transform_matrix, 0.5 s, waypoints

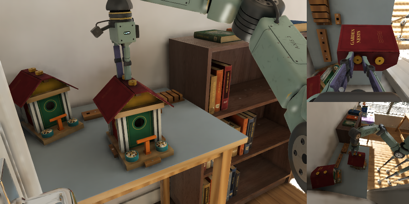R 751 134 230, 0 0 -100, -100 1 0, 22. Base. Camera 111 356 432, 82 -40 -41, -45 -89 -4
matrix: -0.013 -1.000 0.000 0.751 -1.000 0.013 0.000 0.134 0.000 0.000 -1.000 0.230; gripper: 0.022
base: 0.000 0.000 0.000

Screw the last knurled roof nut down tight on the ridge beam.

matrix: -0.074 -0.997 0.000 0.751 -0.997 0.074 -0.001 0.134 0.001 -0.001 -1.000 0.230; gripper: 0.000
